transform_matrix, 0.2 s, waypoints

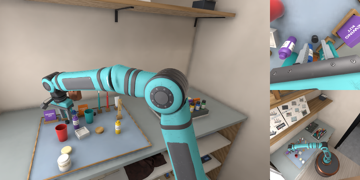R 676 448 58, 10 -10 -99, 70 71 0, 37. Camera -88 405 557, 81 -41 -42, -43 -90 5
matrix: -0.703 0.704 0.099 0.676 0.697 0.710 -0.099 0.448 -0.141 0.000 -0.990 0.058; gripper: 0.037

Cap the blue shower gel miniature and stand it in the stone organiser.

matrix: -0.697 0.710 0.100 0.676 0.704 0.704 -0.099 0.449 -0.141 0.001 -0.990 0.027
